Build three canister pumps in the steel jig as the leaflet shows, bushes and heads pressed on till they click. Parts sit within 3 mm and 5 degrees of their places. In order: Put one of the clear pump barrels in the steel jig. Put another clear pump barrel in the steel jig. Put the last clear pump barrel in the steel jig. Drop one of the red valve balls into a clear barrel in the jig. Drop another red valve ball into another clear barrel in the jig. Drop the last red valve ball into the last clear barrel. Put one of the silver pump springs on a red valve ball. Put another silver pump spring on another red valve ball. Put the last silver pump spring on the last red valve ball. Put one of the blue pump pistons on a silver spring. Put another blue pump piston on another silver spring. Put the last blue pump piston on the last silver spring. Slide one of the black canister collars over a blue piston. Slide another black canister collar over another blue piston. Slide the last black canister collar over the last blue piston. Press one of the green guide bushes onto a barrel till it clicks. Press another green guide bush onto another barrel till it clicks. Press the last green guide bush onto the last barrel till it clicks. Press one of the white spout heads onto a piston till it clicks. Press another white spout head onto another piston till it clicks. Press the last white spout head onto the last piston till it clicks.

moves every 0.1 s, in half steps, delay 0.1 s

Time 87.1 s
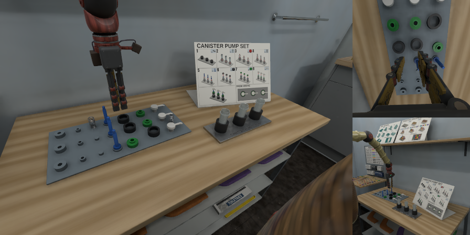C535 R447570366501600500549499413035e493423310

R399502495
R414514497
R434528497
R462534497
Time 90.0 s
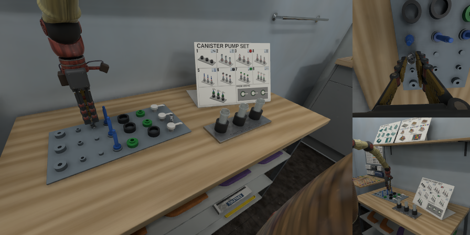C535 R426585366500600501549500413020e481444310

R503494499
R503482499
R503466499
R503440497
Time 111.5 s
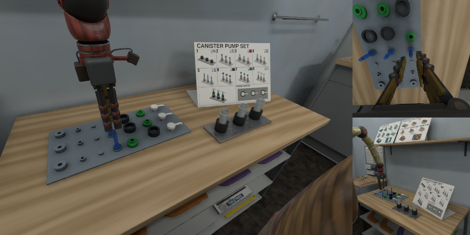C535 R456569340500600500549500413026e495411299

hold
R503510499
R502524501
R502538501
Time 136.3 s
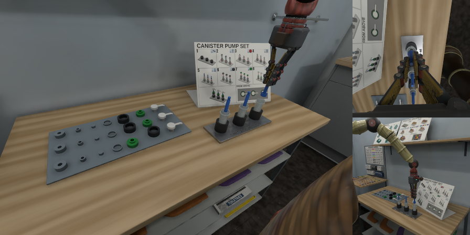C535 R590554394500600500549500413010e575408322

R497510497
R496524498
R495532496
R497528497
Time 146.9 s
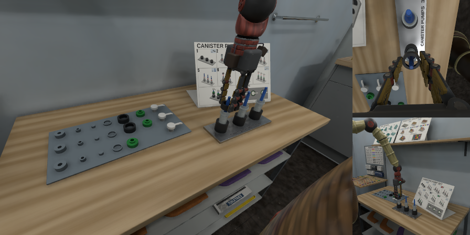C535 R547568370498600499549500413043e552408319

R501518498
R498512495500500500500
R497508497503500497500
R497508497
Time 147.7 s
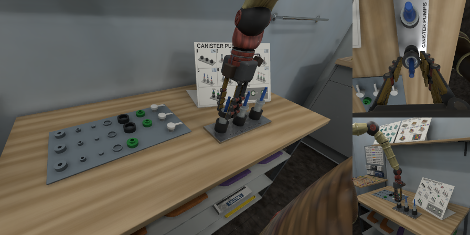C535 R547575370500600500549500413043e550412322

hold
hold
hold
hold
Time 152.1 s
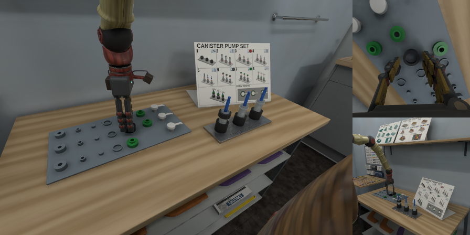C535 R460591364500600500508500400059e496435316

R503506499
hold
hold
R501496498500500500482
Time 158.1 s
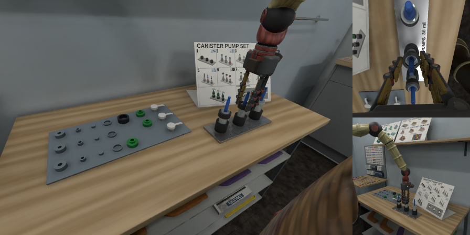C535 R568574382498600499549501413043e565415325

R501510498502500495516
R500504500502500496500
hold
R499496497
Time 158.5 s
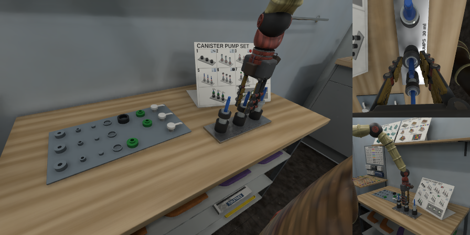C535 R568575382500600500549500413049e564416326

hold
hold
hold
hold
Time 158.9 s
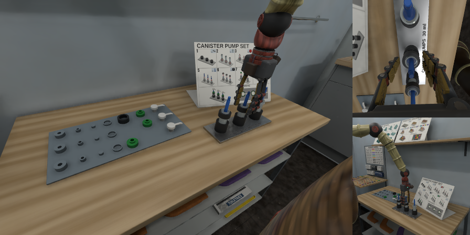C535 R568575382500600500549500413060e564416326

R499480497
R499460497
R496430498
R489410495
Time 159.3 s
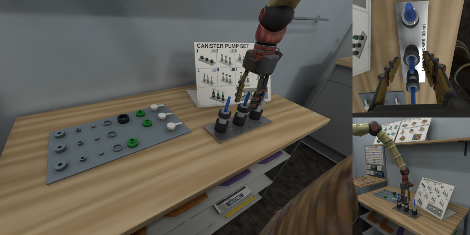C535 R568568382500600500549501413060e563411323

R467402496
R441416494
R413450495
R392480497
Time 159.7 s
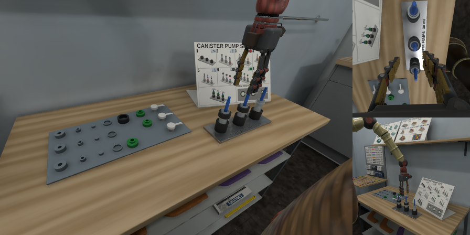C535 R557552381500600501549501413059e557399316

R383502497
R383510497
R385514493
R387512494
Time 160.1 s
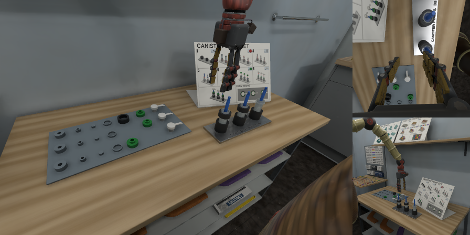C535 R533554381501600500549500413060e543401316

R387510494
R387512494
R387514494
R386514496
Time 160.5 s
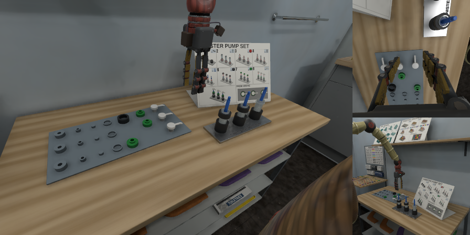C535 R509557379501600500549500413059e529405317

R388512497
R389512495
R389512495
R389512495
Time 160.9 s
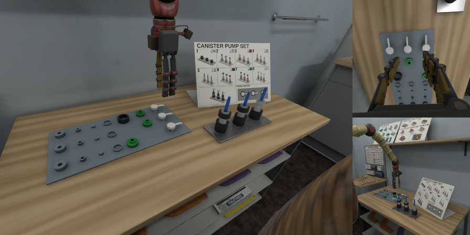C535 R481561379501600500549500413059e515411316

R390514498
R391516496
R397530496
R408550497
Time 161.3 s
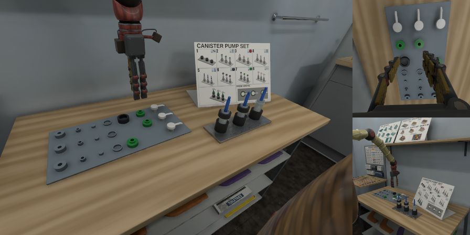C535 R461565378501600500549500413059e502420316

R434572497
R460582498
R485568500
R498544499
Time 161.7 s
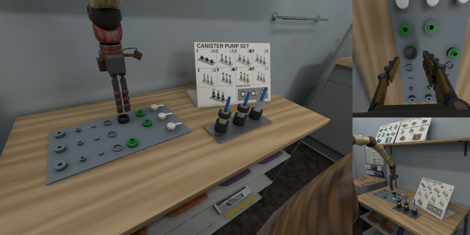C535 R450581378501600500549499413060e494436318

R504518500
R505504498
hold
hold
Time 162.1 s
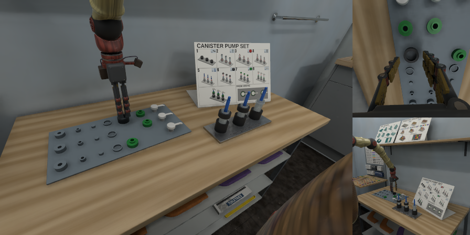C535 R450584378500600500549500413059e494438318

hold
hold
R505496498
R507496499
hold
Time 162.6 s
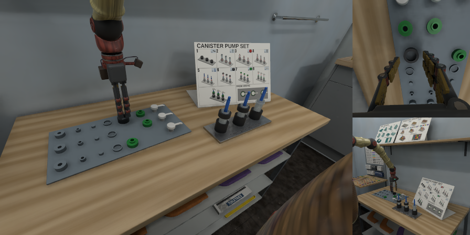C535 R451584378500600500549500413059e495438318

hold
hold
R503504499
R503512499
R503526499
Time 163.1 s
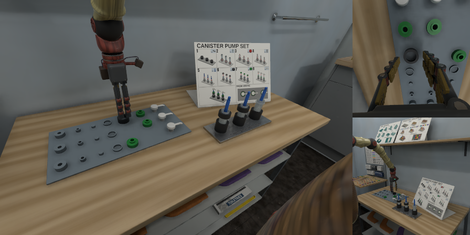C535 R451585378500600500549500413059e494439319

R502534501
R502530501
R503518499
R503504499
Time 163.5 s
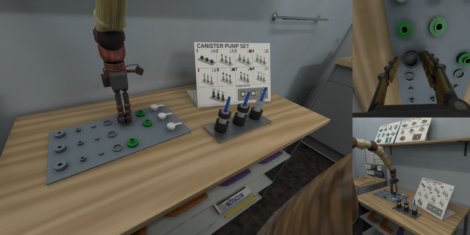C535 R451592378500600500549500413059e494445320

hold
hold
R501496498500500500482
hold
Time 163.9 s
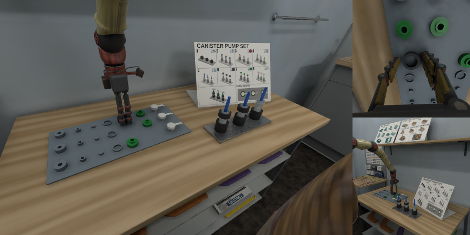C535 R451592378500600500549500413059e494445320

hold
R503496499
hold
hold
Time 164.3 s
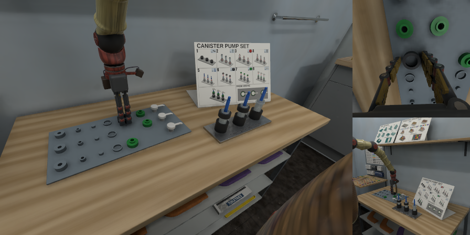C535 R451593378500600500549500413044e494445320

hold
hold
R503494499
R503480499
R503462497
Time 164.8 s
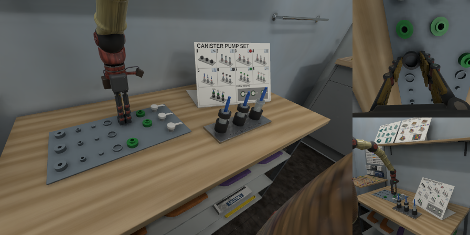C535 R451592378500600500549500413043e494444320

R507430499
R516406498
R538396503
R564406504
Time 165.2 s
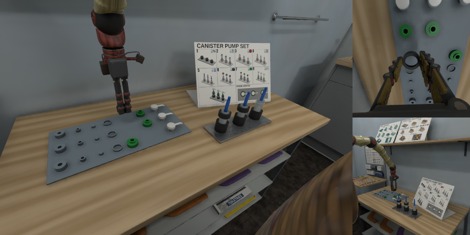C535 R454575378500600501549501413043e498430317

R588428508
R603448510
R613464510
R614466513
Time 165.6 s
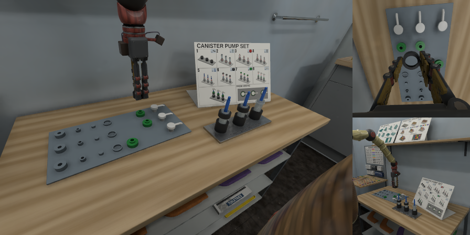C535 R474563381499600500549501413043e510416317

R615470511
R613470510
R614470508
R615470511
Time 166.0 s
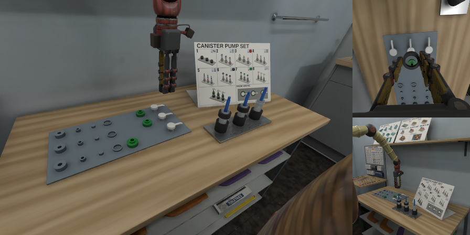C535 R497558383499600500549501413043e524409318

R615470511
R615472511
R614470513
R615470511
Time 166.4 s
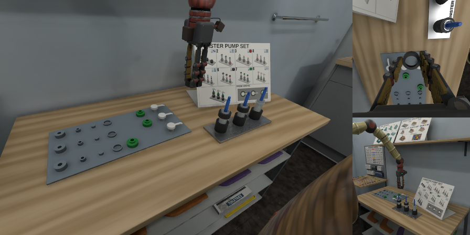C535 R524551387499600500549500413043e537403318

R613470510
R613470510
R613470510
R613470510
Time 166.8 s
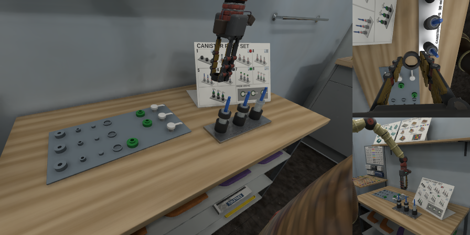C535 R545546389499600500549501413043e550399317

R613472510
R611470511
R612470509
R612474509
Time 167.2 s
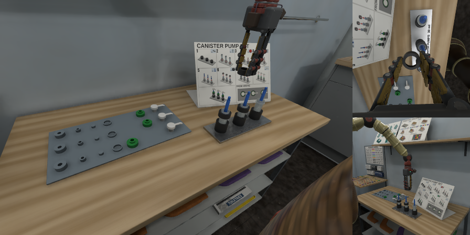C535 R568541392499600500549501413043e563398316

R605492509
R595518507
R570556504
R542582503
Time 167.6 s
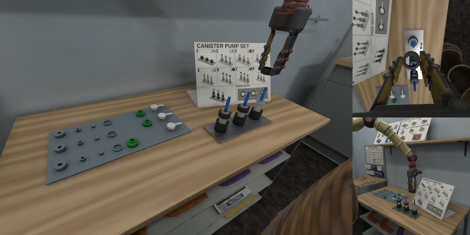C535 R589545394499600500549500413043e573403319

R515592500
R501582498
R495560496
R495540496
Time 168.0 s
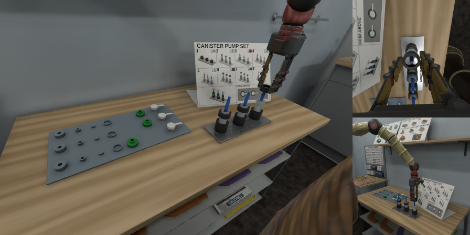C535 R591563394500600499549500413043e576414325

R498518499
hold
hold
hold
hold
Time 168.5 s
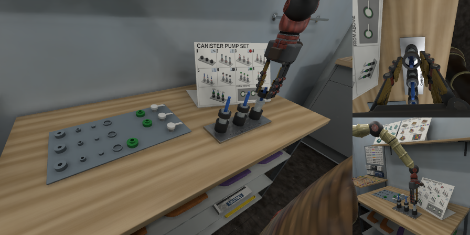C535 R591565395500600500549500413043e576416326

hold
R497496497
R495496496
R495496496
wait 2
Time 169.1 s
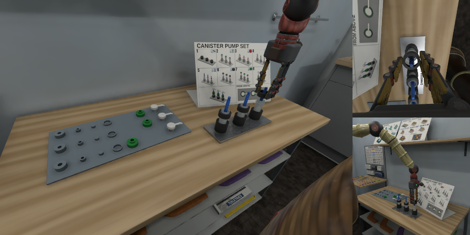C535 R590565394500600500549500413043e576416326

R499508497499500502500
R499520497498500505500
R501526498498500505500
R501522498498500504500
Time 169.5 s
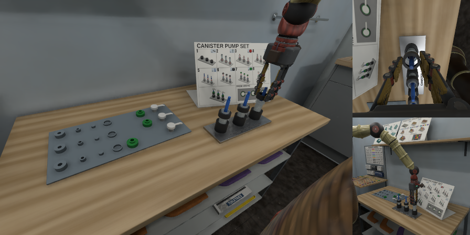C535 R590569394497600499549500413043e577420328

R497514497
R496510494
R496508494503500499500
R498510495502500496500
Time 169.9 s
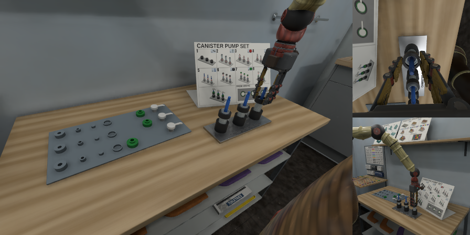C535 R590573394497600499549500413043e577422329

R499510497502500495500
R500510500502500495515
hold
R499498497
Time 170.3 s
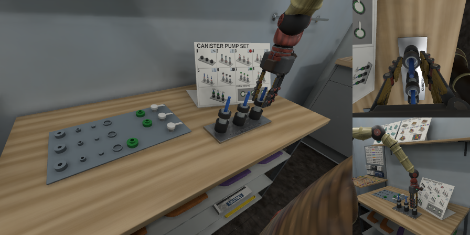C535 R590575394500600500549500413043e576423329

hold
hold
hold
hold
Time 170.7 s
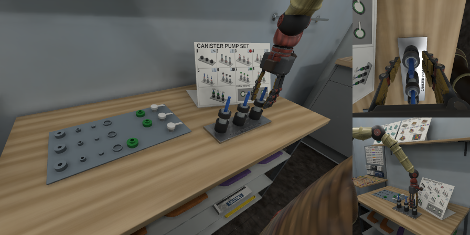C535 R590575394500600500549500413059e576423329

hold
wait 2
R499482497
R499462497
R497430497
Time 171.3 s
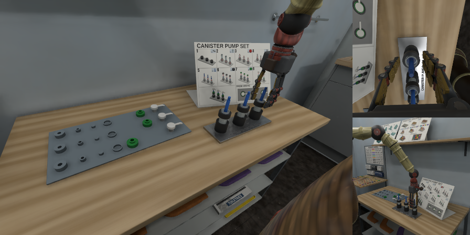C535 R590572394500600500549500413059e576421328

R490408493
R468402493
R442416488500500500493
R413448484
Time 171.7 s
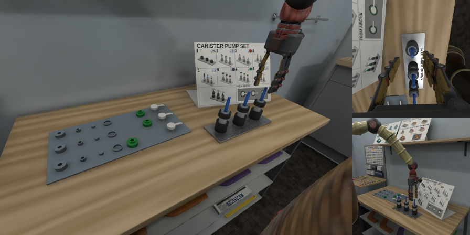C535 R584554393500600501549501413059e571407322

R395478480
R387502479
R387510479
R387512479
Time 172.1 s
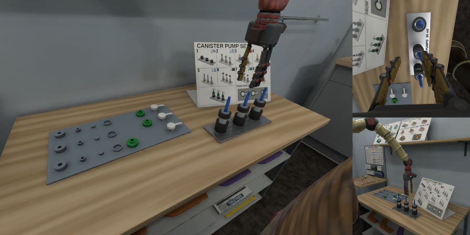C535 R561553389501600500549500413052e559403320

R388512477
R388512477
R388512477
R386512481
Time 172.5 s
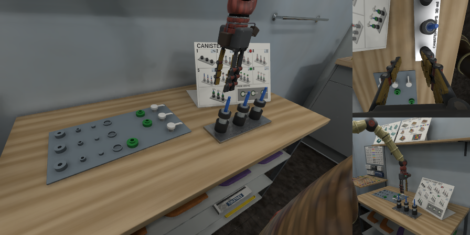C535 R538556385501600500549500413052e546404319

R387512479
R389512480
R389512480
R389512480
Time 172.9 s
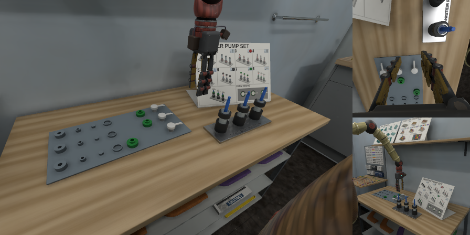C535 R514560380501600500549500413052e532406318

R389512480
R391514479
R393516480
R399530482
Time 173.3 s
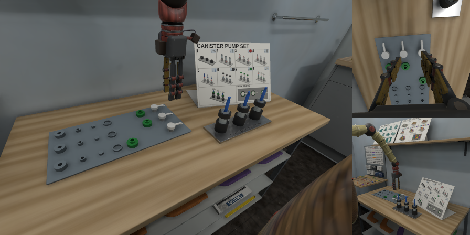C535 R491563376501600500549500413052e518411316

R409550484
R434572486
R460582491
R485570495
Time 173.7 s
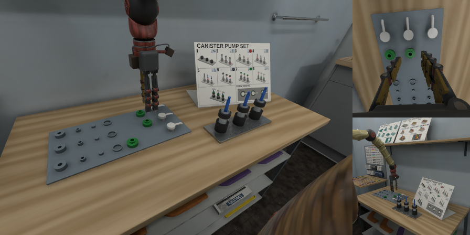C535 R475579373501600500549499413052e507423318

R498546499
R504518500
hold
R503496499
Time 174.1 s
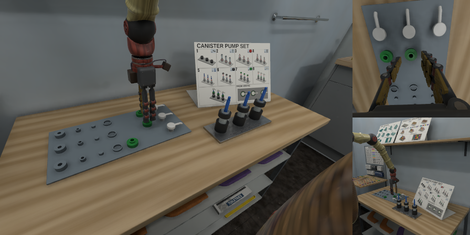C535 R475584373500600500549500413052e506428319

hold
hold
hold
R504496500
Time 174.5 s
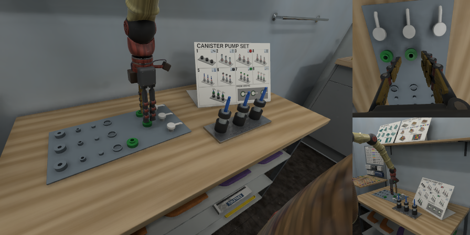C535 R474584373500600500549500413052e506429320

R506496501
R506496501
hold
hold
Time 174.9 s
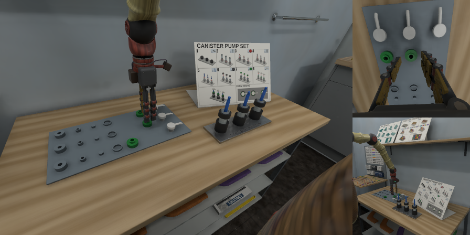C535 R475584373500600500549500413052e507429320

R503504499
R502514501
R502528501
R502534501
